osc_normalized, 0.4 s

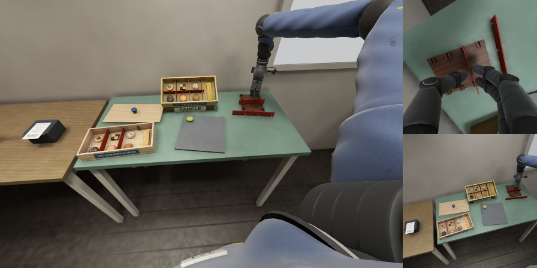R 779 -708 94, -7 -1 -100, -62 78 4, 12, tips 0 -16 176, 15 15 177, -15 23 177. Base. Camera 130 -42 632, 63 -29 -72, -42 -91 0

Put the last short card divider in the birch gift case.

[0.015, 0.054, 0.001, -0.018, 0.047, 0.358, 0.95, 0.000, -0.055, 0.017, 0.000, 0.042, 0.015, 0.000, -0.022, 0.014, 0.000, 0.000, 0.000]
